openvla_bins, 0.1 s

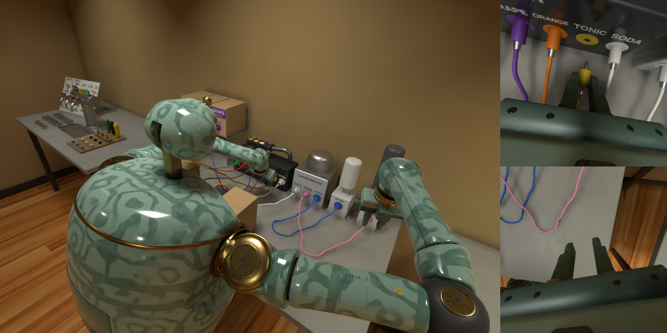R 357 166 719, 4 71 71, 95 19 -24, 28. L 85 80 1182, 27 54 80, 79 34 -50, 17. Base. Camera 732, 4 -86 -51

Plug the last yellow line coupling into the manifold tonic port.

128 128 128 128 128 128 65 129 126 131 129 128 127 1 128 128 128
